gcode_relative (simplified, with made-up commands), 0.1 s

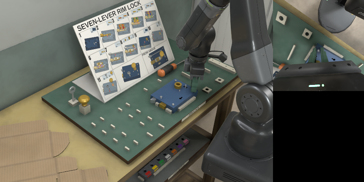R 333 -166 881, 0 1 -100, -44 90 1, 14. Base. Camera -36 885 1694, 40 -68 -61, -85 -52 2

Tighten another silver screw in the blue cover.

G91 G1 X0.0 Y0.0 Z0.0 A-0.2 B-0.1 C12.9 S13.9
